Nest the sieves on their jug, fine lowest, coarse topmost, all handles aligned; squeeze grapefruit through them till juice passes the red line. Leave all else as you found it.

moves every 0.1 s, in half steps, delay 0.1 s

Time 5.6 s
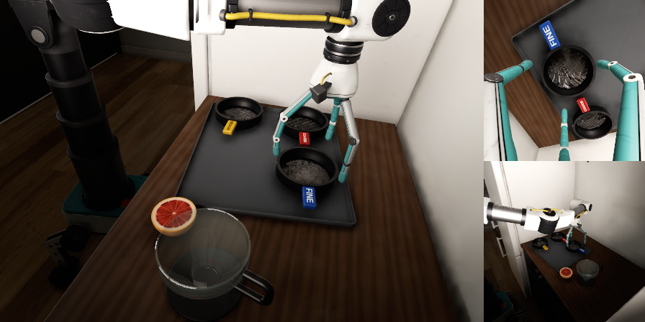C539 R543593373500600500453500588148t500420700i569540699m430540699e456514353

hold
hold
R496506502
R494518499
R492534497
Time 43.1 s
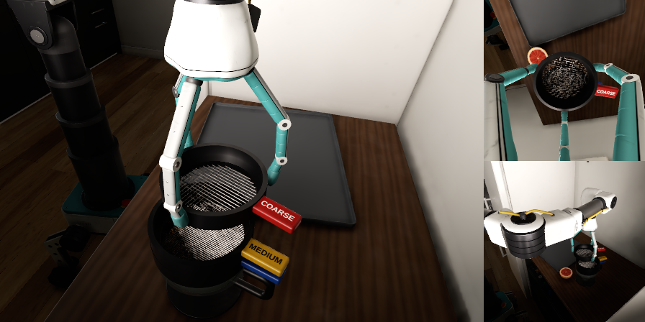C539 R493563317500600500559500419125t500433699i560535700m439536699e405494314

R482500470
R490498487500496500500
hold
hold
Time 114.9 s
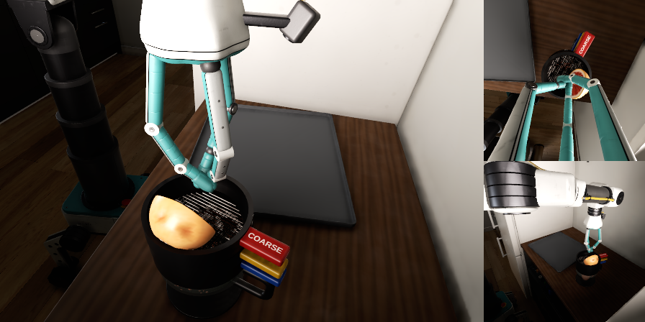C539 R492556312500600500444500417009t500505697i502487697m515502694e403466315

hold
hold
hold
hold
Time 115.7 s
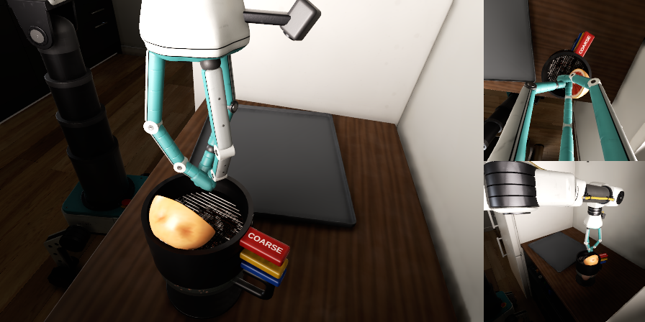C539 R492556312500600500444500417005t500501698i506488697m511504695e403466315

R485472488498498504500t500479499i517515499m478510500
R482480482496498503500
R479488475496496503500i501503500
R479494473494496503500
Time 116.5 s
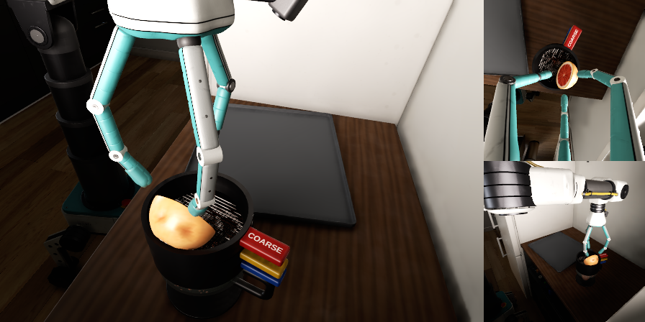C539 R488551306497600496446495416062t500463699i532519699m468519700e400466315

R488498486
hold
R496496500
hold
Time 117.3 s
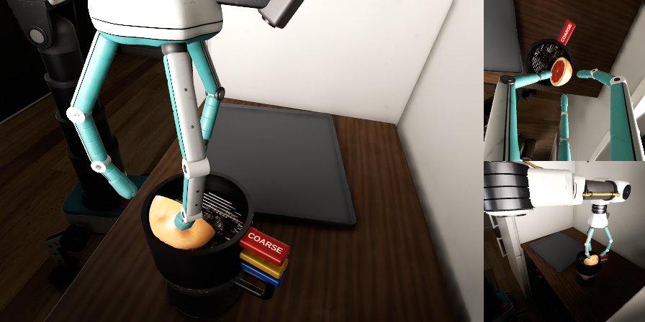C539 R485551302495600494448492415062t500463699i532519699m468519700e400466315

hold
hold
hold
hold
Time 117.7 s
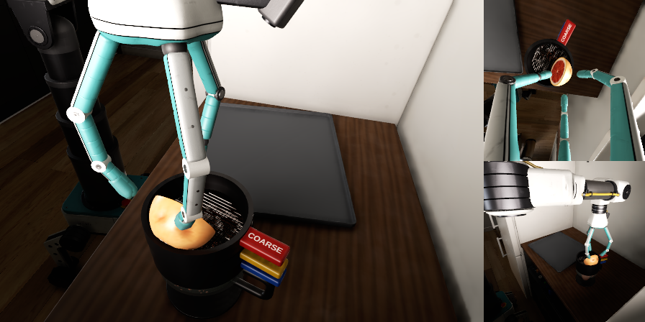C539 R485551302495600494448492415062t500463699i532519699m468519700e400466315

hold
hold
hold
hold
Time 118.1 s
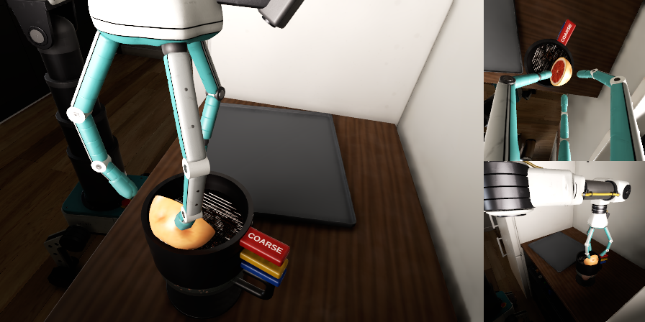C539 R485551302495600494448492415062t500463699i532519699m468519700e400466315

hold
hold
hold
hold
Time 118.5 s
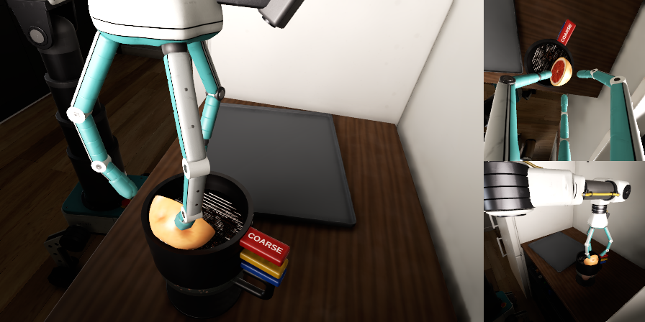C539 R485551302495600494448492415062t500463699i532519699m468519700e400466315

hold
hold
hold
hold
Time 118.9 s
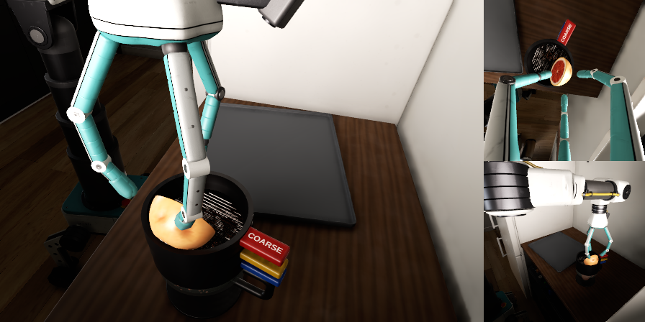C539 R485551302495600494448492415062t500463699i532519699m468519700e400466315

hold
hold
hold
hold
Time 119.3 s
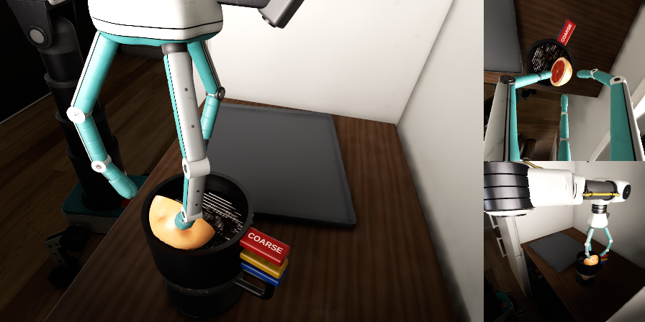C539 R485551302495600494448492415062t500463699i532519699m468519700e400466315

hold
hold
hold
hold
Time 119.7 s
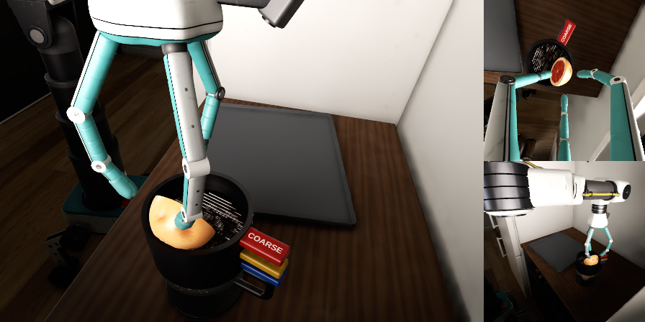C539 R485551302495600494448492415062t500463699i532519699m468519700e400466315

hold
hold
hold
hold
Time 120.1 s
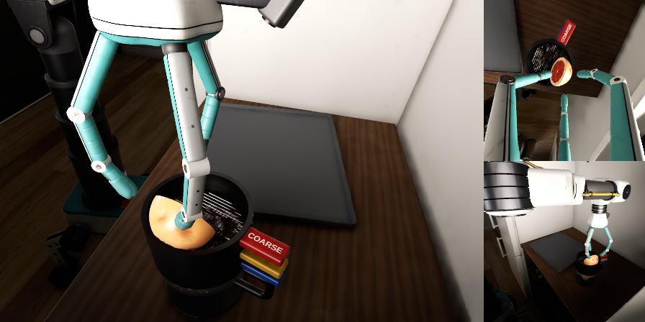C539 R485551302495600494448492415062t500463699i532519699m468519700e400466315

hold
hold
hold
hold
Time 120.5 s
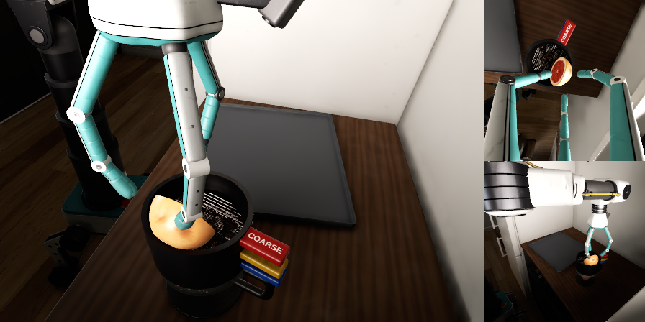C539 R485551302495600494448492415062t500463699i532519699m468519700e400466315

hold
hold
hold
hold
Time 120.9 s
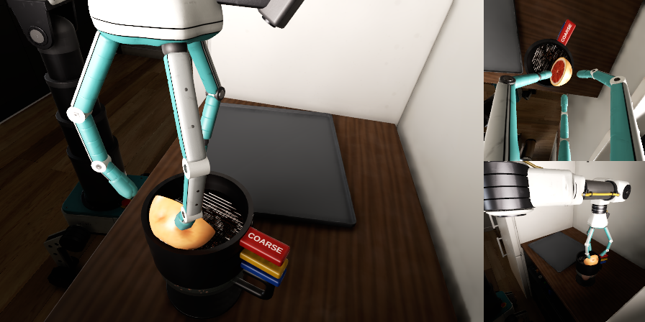C539 R485551302495600494448492415062t500463699i532519699m468519700e400466315

hold
hold
hold
hold
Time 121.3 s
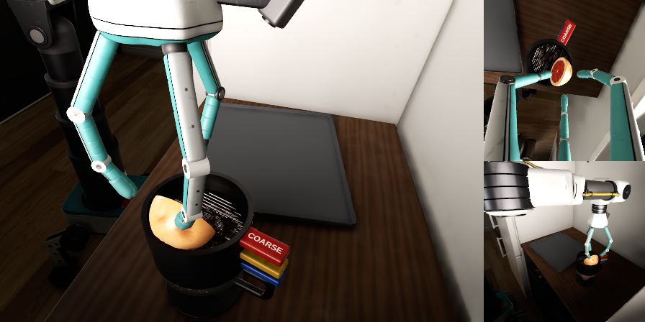C539 R485551302495600494448492415062t500463699i532519699m468519700e400466315

hold
hold
hold
hold
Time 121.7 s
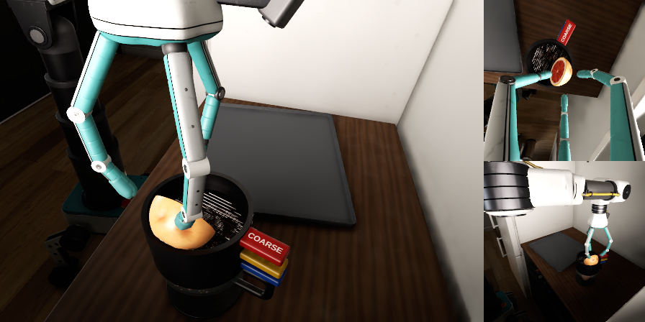C539 R485551302495600494448492415062t500463699i532519699m468519700e400466315

hold
hold
hold
hold
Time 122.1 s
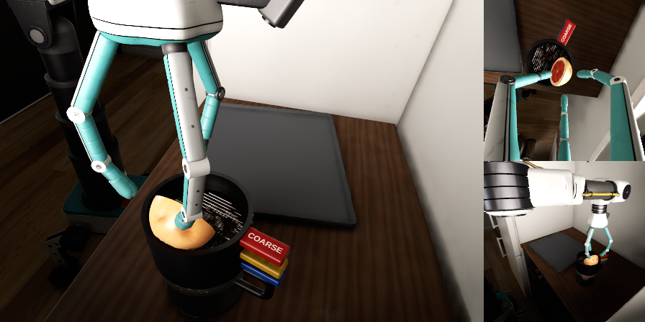C539 R485551302495600494448492415062t500463699i532519699m468519700e400466315

hold
hold
hold
hold
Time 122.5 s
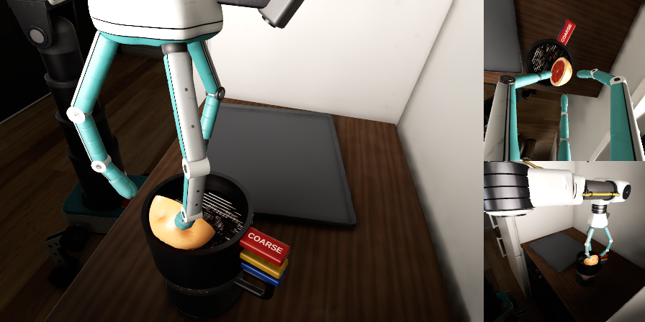C539 R485551302495600494448492415062t500463699i532519699m468519700e400466315

hold
hold
hold
hold
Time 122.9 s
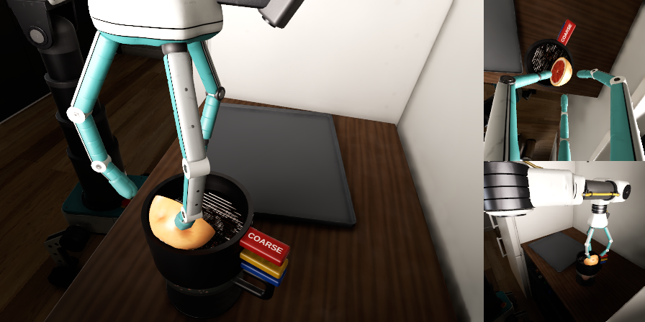C539 R485551302495600494448492415062t500463699i532519699m468519700e400466315

hold
hold
hold
hold
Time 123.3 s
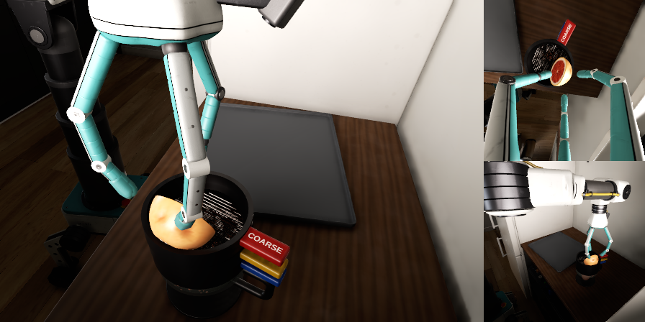C539 R485551302495600494448492415062t500463699i532519699m468519700e400466315

hold
hold
hold
hold
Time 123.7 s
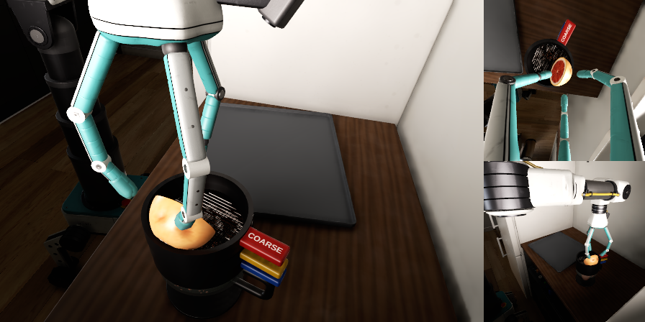C539 R485551302495600494448492415062t500463699i532519699m468519700e400466315

R498504504
R498512504500500498500
R496522502
R496528502
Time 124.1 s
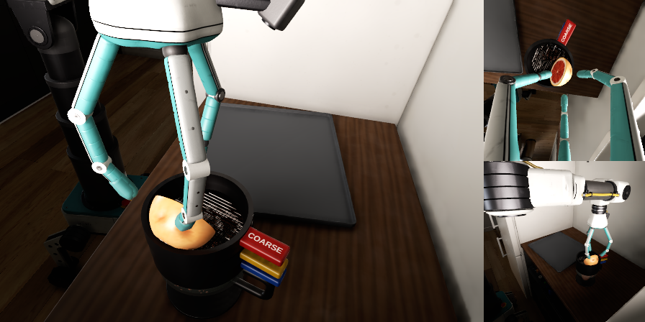C539 R485552302495600494448492415062t500463699i532519699m468519700e400466315

R496528502
R496526502
hold
hold
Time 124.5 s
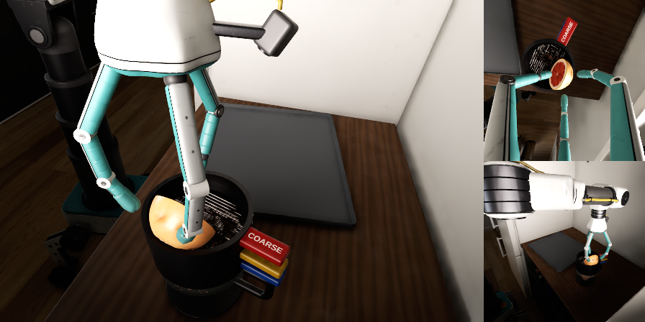C539 R485557302496600494448493415062t500463699i532519699m468519700e400468314

R498500504
R498498504t500503500i498499500m503498500
Rt500505500i496497500m505497500
Rt500505500
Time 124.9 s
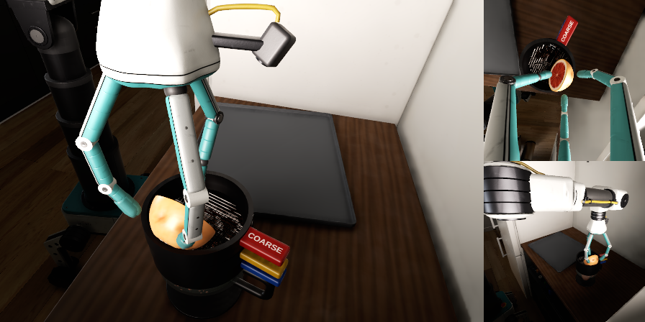C539 R485558302496600494448493415061t500464699i532519699m468518700e400468314

Rt500505500i496498500m505497500
Rt500505500i496498500m505497500
Rt500505500i496498500m505497500
Rt500505500i496498500m505497500
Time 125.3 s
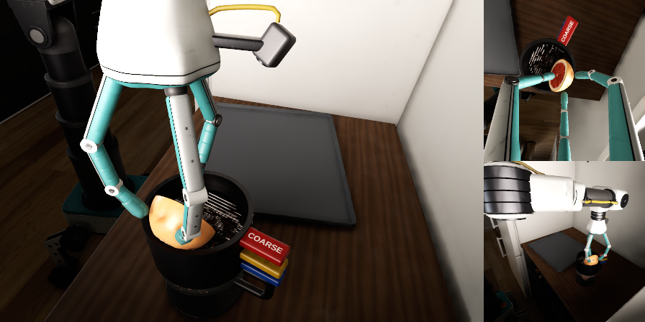C539 R485558302496600494448493415047t500471699i527515699m475514700e400468314

Rt500505500i496498500m505497500
Rt500505500i496498500m505497500
Rt500505500i496497500m505497500
Rt500505500i496497500m505497500
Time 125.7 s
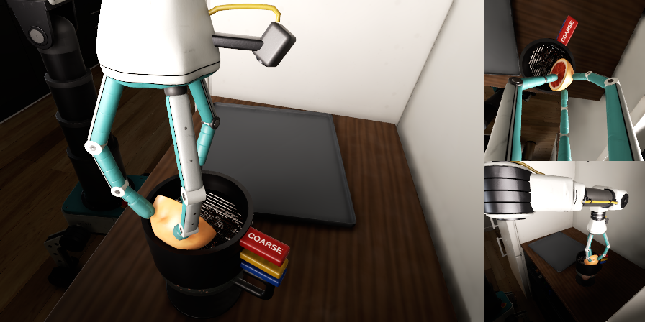C539 R485558302496600494448493415034t500478699i522513699m480511700e400468314

Rt500505500i495497500m506497499
Rt500505500i494498500m507497499
Rt500506500i494497499m507496499
Rt500506500i493497499m503498499
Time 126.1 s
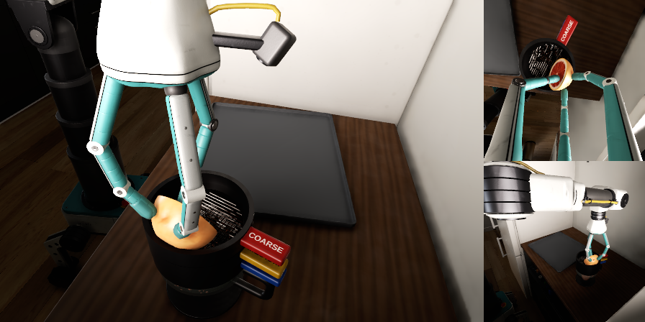C539 R485558302496600494448493415030t500482700i521511701m481511701e400468314

Rt500503499i495498498m505497498
Rt500508497i488494496m512493496
Rt500513495i483490494m518489494
Rt500515495i480488493m521488492
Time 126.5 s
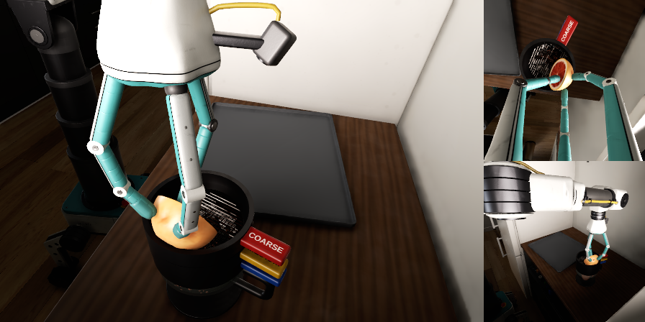C539 R485558302496600494448493415028t500483700i521512700m482511701e400468314

hold
hold
hold
Rm519488493
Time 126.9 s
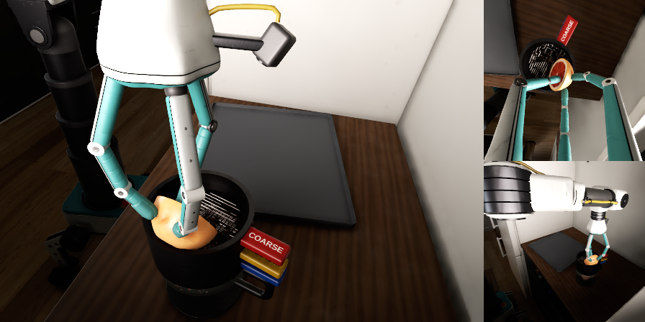C539 R485558302496600494448493415026t500485700i520511700m483511700e400468314

hold
hold
hold
hold
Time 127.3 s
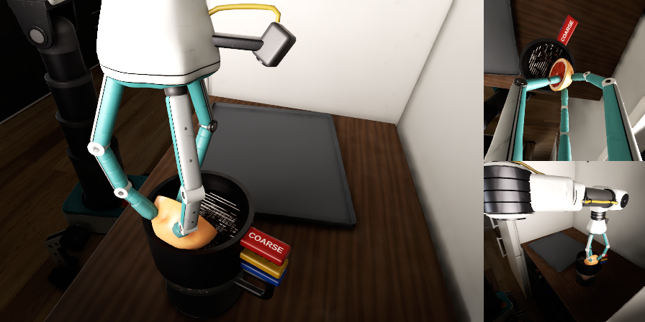C539 R485558302496600494448493415026t500485700i520511700m483510700e400468314

hold
hold
hold
hold
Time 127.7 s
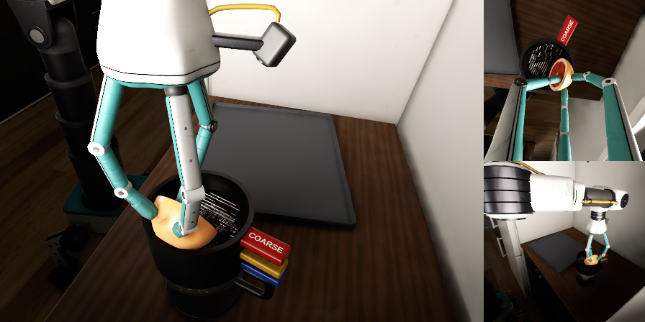C539 R485558302496600494448493415026t500485700i520511700m483510700e400468314

hold
hold
hold
hold
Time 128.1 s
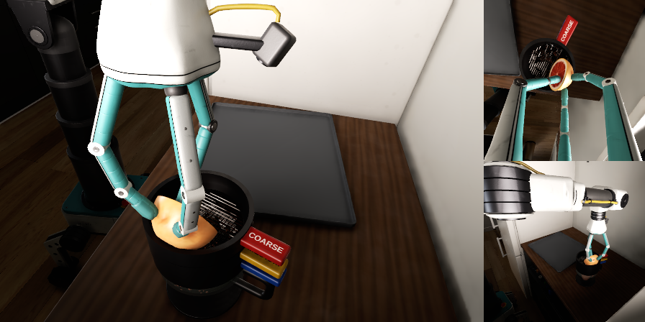C539 R485558302496600494448493415025t500485700i520511700m483510700e400468314

hold
hold
hold
hold
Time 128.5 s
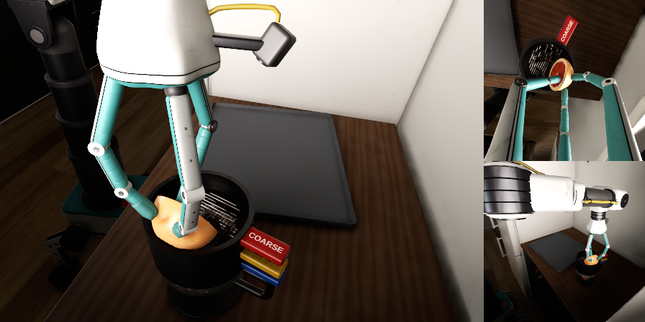C539 R485558302496600494448493415025t500485700i520511700m483510700e400468314

hold
hold
hold
hold
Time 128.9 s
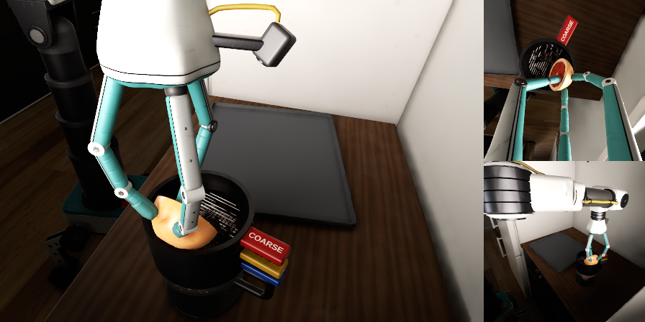C539 R485558302496600494448493415025t500485700i520511700m483510700e400468314

hold
hold
hold
hold
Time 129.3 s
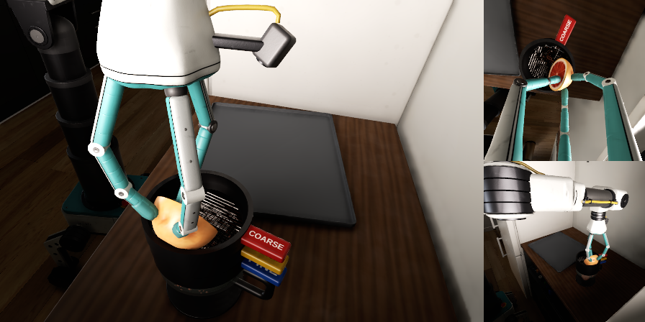C539 R485558302496600494448493415025t500485699i519511700m483510700e400468314

hold
hold
hold
hold
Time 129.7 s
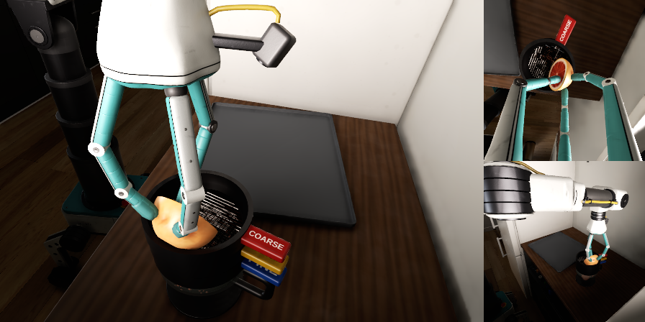C539 R485558302496600494448493415025t500485699i519511700m483510700e400468314

hold
hold
hold
hold
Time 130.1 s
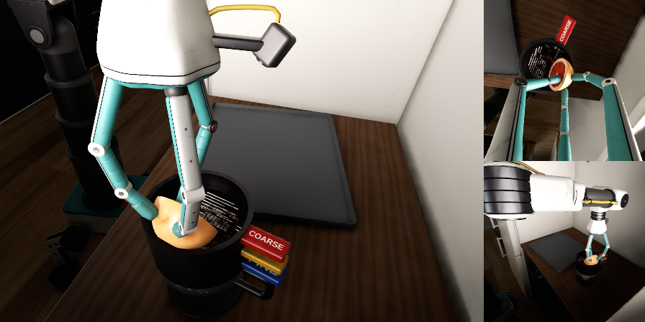C539 R485558302496600494448493415025t500485699i519511700m483510700e400468314

hold
hold
hold
hold
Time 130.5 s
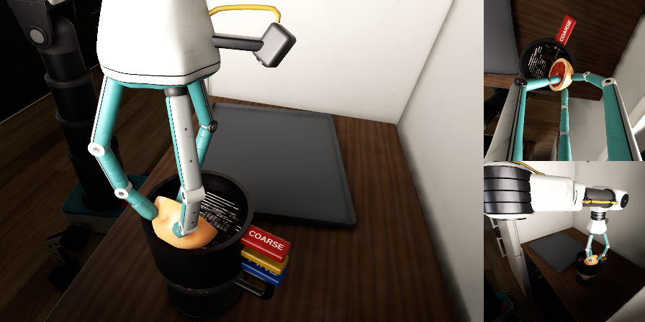C539 R485558302496600494448493415025t500485699i519511700m483510700e400468314

hold
hold
hold
hold
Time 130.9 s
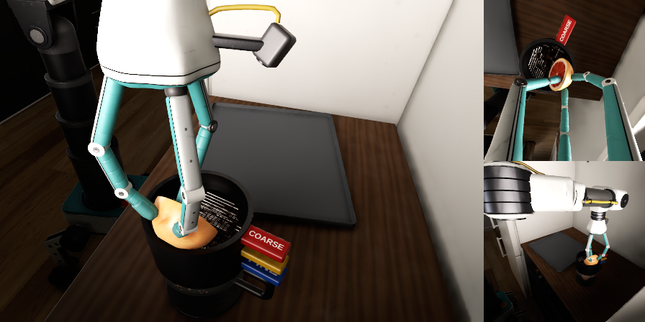C539 R485558302496600494448493415025t500485699i519511700m483510700e400468314

hold
hold
hold
hold
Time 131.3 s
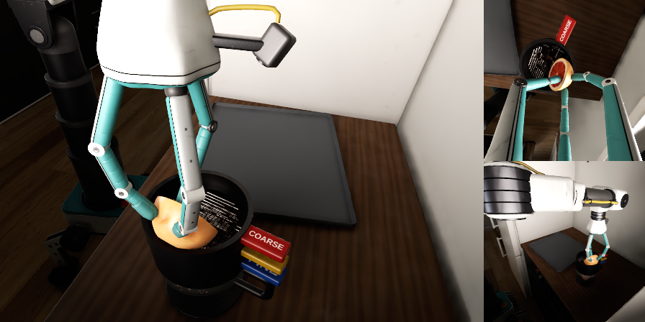C539 R485558302496600494448493415025t500485699i519511700m483510700e400468314

hold
hold
hold
hold
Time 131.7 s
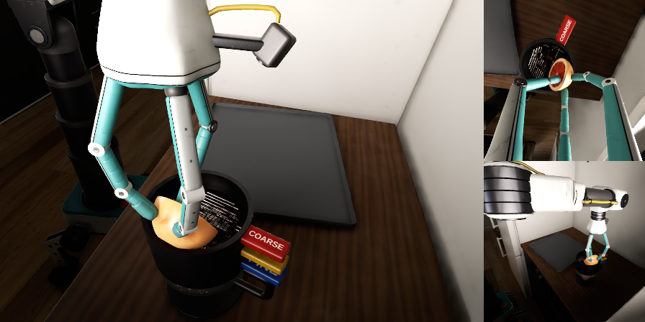C539 R485558302496600494448493415025t500485699i519511700m483510700e400468314

hold
hold
hold
hold
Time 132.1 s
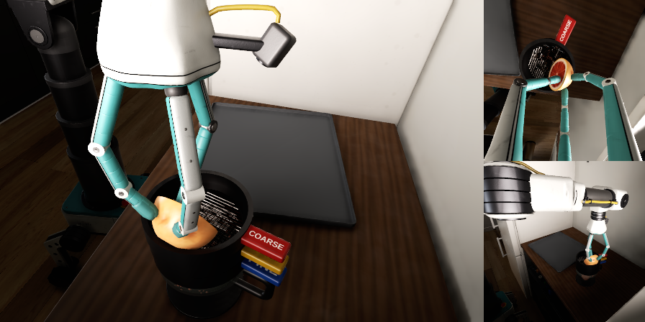C539 R485558302496600494448493415025t500485699i519511700m483510700e400468314

hold
hold
hold
hold
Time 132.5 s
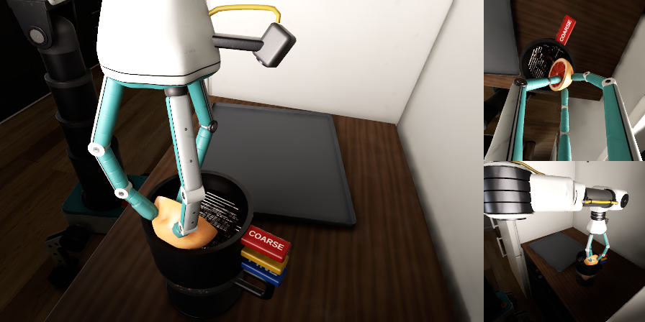C539 R485558302496600494448493415025t500485699i519511700m483510700e400468314

hold
hold
hold
hold
